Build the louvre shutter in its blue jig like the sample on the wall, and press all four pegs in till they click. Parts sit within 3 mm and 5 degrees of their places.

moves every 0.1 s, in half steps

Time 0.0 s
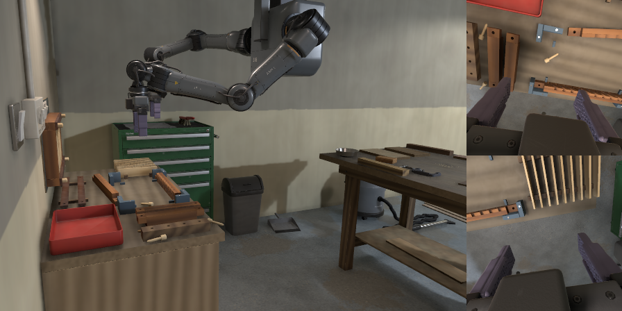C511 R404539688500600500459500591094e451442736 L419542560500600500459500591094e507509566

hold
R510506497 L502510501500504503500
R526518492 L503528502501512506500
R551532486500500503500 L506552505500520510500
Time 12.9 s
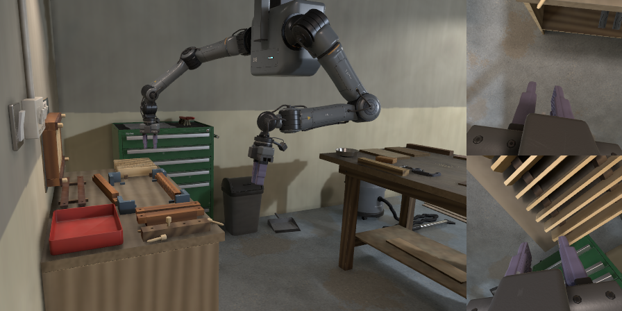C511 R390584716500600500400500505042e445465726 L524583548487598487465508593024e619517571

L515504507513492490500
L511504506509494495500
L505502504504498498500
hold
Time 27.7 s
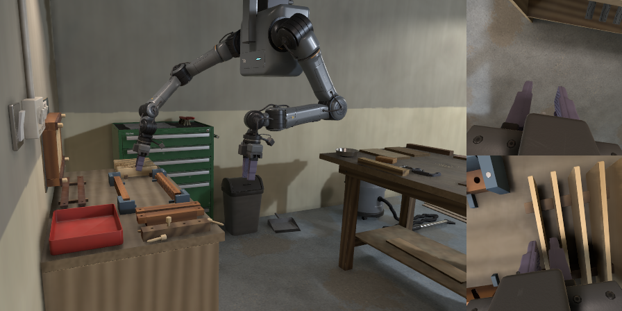C511 R384603671477597490459500591018e432486725 L516584567492599492461504592034e601519609

hold
hold
hold
hold
hold
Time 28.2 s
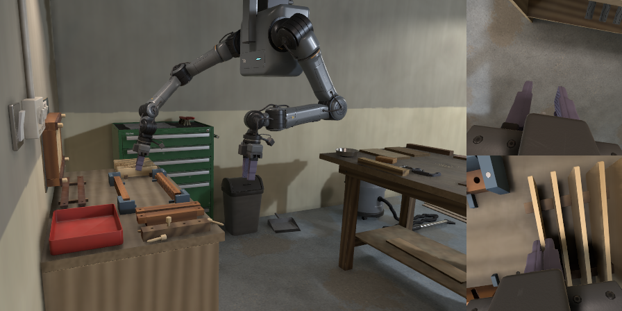C511 R384603671477597490459500591005e432486725 L516584567492599492461504592034e601519609

R500496500
R500478500
R500452497e493470520
R503426490497500498500e489458524
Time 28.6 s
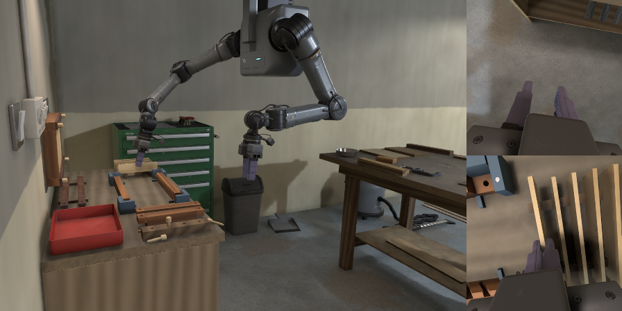C511 R385595670477597489459500591005e431483727 L516584567492599492461504592034e601519609

R511416473494500495500
R525444438486500492500
R537480405477500490500
R546498391474500488500e498518473
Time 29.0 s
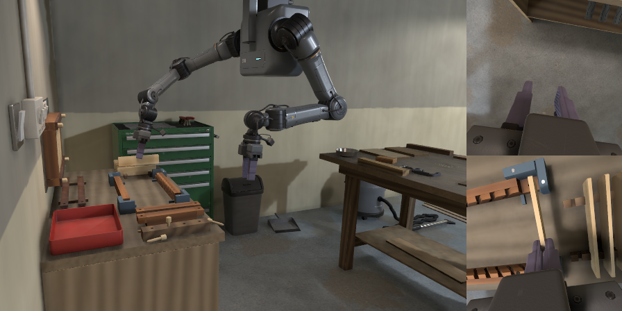C511 R391586655483596477459514590005e430479729 L516584567492599492461504592034e601519609

R544502393473500486500e497520468
R540504395473500489500e500526467
R542504393473500489500e504530465
R544504393474500488500e506532462
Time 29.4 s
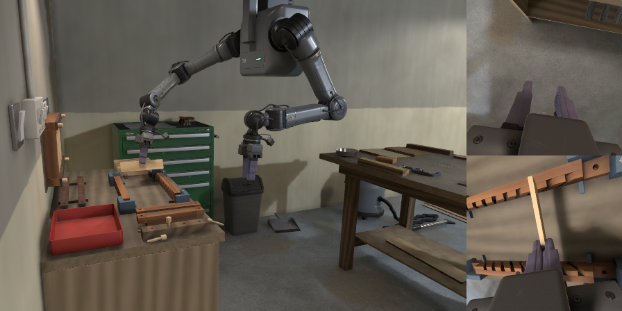C511 R400586631492590458462536585005e430485721 L516584567492599492461504592034e601520609

R543502392474500488500e509534459
R543502394473500489500e510534457
R543500394473500489500e513534454
R542504396474500488500e516538449
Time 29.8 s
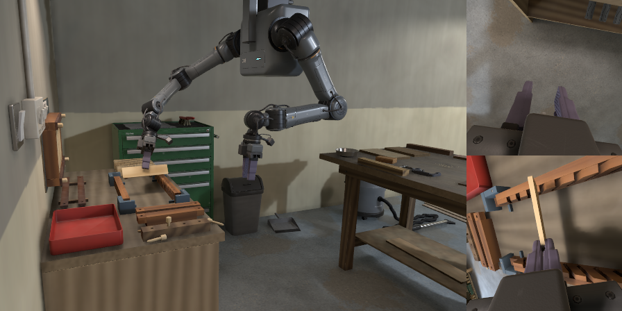C511 R409587610499582443465553577005e432492711 L516584567492599492461504592034e601519609

R541508398474500488500e521540446
R535520411477500490500e525540444
R529534429480500493500e528538444
R520536455488500496500
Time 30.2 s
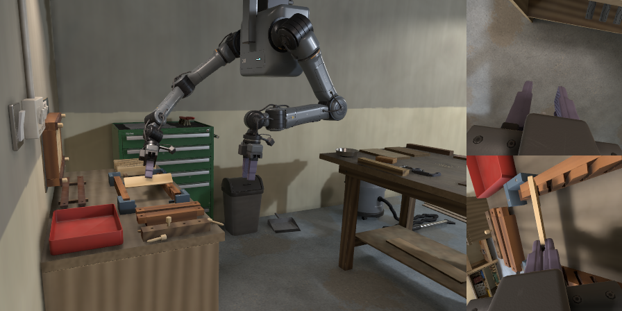C511 R417591590505570429470569566005e438501698 L516584567492599492461504592034e601520609

R509528479494500498500
R502514494
hold
hold
hold
